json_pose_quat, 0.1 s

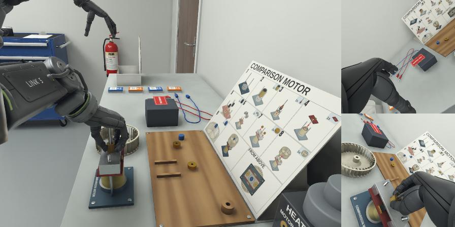R 437 -65 971, 2 5 -100, 89 46 5, 11, tips 12 28 104, 17 52 106, 3 51 105, -10 46 102, -23 48 92. L 383 421 1169, 0 0 -100, -100 0 0, 81, tips 13 10 103, 18 -89 104, 3 -90 105, -11 -90 102, -24 -88 86. Base. Camera 487 -562 1266, 16 90 -40, 99 -16 4
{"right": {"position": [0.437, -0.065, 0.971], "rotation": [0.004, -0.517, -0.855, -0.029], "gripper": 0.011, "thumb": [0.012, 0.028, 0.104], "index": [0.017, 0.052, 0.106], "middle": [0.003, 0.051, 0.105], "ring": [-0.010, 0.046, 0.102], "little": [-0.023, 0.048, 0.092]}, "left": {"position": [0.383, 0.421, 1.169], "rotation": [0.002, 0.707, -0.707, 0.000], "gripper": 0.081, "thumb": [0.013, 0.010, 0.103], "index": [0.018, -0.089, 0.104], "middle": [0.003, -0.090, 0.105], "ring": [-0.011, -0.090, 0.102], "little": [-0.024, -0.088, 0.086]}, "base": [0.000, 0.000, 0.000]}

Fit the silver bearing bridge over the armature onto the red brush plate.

{"right": {"position": [0.437, -0.065, 0.970], "gripper": 0.000, "thumb": [0.012, 0.029, 0.104], "index": [0.017, 0.051, 0.106], "middle": [0.003, 0.050, 0.105]}, "left": {"position": [0.384, 0.421, 1.169]}}
